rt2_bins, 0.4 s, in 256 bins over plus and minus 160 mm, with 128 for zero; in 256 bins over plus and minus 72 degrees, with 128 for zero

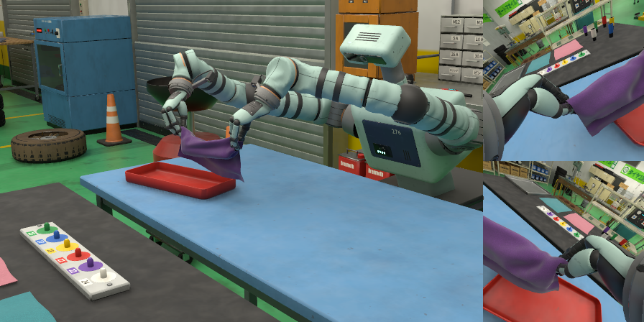R 778 -165 147, -4 34 -94, 98 20 3, 0, tips 14 33 105, 19 42 106, 4 31 101. L 740 20 145, 10 -33 -94, -98 -20 -3, 0, tips 12 -30 105, 18 -41 105, 3 -39 106. Base. Camera 1609 1228 495, -57 -78 -25, -80 60 -3

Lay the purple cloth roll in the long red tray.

0 128 127 128 128 128 128 255 128 128 128 128 128 128 128 128 128 128 127 128 128 128 128 255 128 128 128 128 128 128 128 128 128 165 52 131
